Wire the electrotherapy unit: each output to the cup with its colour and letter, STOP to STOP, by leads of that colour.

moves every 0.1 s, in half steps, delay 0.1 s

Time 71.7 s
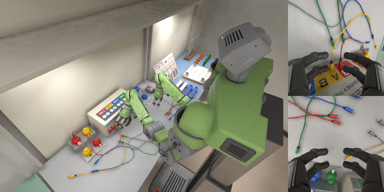C543 R535722464500600500465500406033t518475631i518524631m482524630r482475631e589680413 L467726405473588460451452428033t518524630i518475630m482475630r482525631e522677361

L479496410507482491500
L469504393509476491500
L462508378513470490500
L455508372517466490500
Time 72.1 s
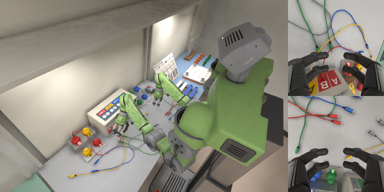C543 R535722464501600500465500406033t518475631i518524631m482524630r482475631e589680413 L463725385484592464459460418033t518524630i518475630m482475630r482525631e521680347

L446508377517462490500
Re498502500 L433508387517462492500e469486457
L416510399520462496500
L403508407520464500500
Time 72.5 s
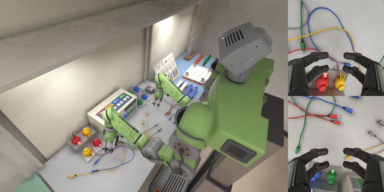C543 R535721464500600500465500406033t518475631i518524631m482524630r482475631e589680413 L450727360499597475482475405032t518524630i518475630m482475630r482525631e515678336

L392508416520468502500
L387506425521472504500
L391506432517478504500
L403508441513482507500
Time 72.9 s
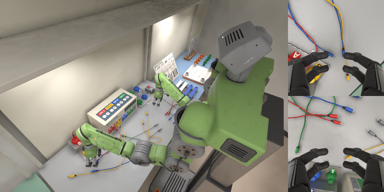C543 R535722464501600500465500406033t518475631i518524631m482524630r482475631e589680413 L427730343504599491505490401032t518524630i518475630m482475630r482525631e497674331

L422508453511486507500
L442510466507492505500
L453516473505494505500
L459522477505494505500
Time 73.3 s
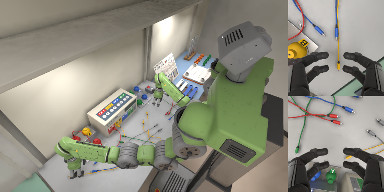C543 R535722464501600500465500406033t518475631i518524631m482524630r482475631e589680413 L411733333502600498514498401032t518524630i518475630m482475630r482525631e485670326

L472528485
L485528496
L496522500e494510501
L500512502500500502500
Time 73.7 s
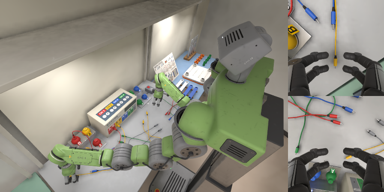C543 R535722464501600500465500406033t518475631i518524631m482524630r482475631e589680413 L405738330501600500517500401032t518524630i518475630m482475630r482525631e482669325

L502504502
hold
hold
hold
hold
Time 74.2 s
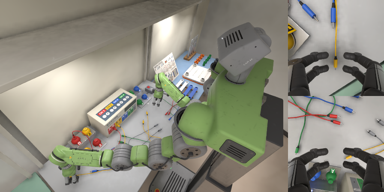C543 R535722464501600500465500406033t518475631i518524631m482524630r482475631e589680413 L405740330500600500517500401032t518524630i518475630m482475630r482525631e482670325

hold
L502496504
hold
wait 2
L502520500t500496500i500505500m500505500r500495500
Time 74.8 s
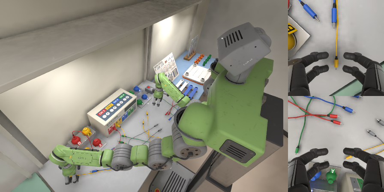C543 R535722464501600500465500406033t518475631i518524631m482524630r482475631e589680413 L405740330500600500517500401032t518524630i518475630m482475630r482525631e482670325

L502540500
L504542500m500505500r500495500
L502530500t500497500i500505500m500505500r500495500
L502514502i500505500m500505500r500495500
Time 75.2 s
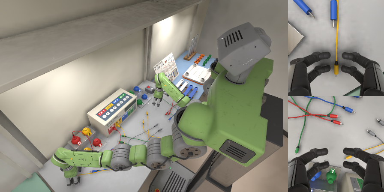C543 R535722464501600500465500406033t518475631i518524631m482524630r482475631e589680413 L405747330500600500517500401024t518520630i518480630m482480630r482520630e481671325

Lt500498500r500496500
Lt500497501i500504501m500504501r500496501
Lt500497501i500504501m500504501r500496501
Lt500497501i500504501m500504501r500496501
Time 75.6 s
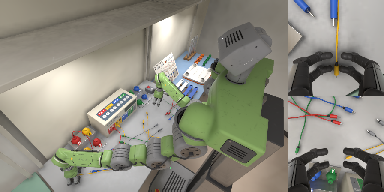C543 R535722464501600500465500406033t518475631i518524631m482524630r482475631e589680413 L404748331500600500517500401015t518517630i518486630m482485630r482514630e480671325

L506506499t500496500i500505500m500505500r500495500
Lt500496500i500505500m500505500r500495500
Lt500496500i500505500m500500499r500501500
Lt500496500i500505500m500499500r500501500
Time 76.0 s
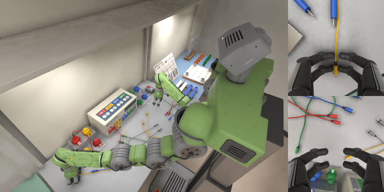C543 R535722464501600500465500406033t518475631i518524631m482524630r482475631e589680413 L404748331499600500517500401005t518512630i518491630m482488631r482512631e481671325

Lt500496500i500505500
Lt500496500i500505500
Lt500496500
Li500505500
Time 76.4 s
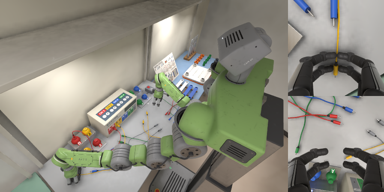C543 R535722464501600500465500406033t518475631i518524631m482524630r482475631e589680413 L404748331500600500517500401000t518509630i518494630m482487630r482513630e480671325

Lt500501500i500501500
Lt500493495i500512492m500512493r500488493
L506508499498498500500t500486490i500522483m500523485r500477485
L506500499t500480484i500528474m500529477r500471477
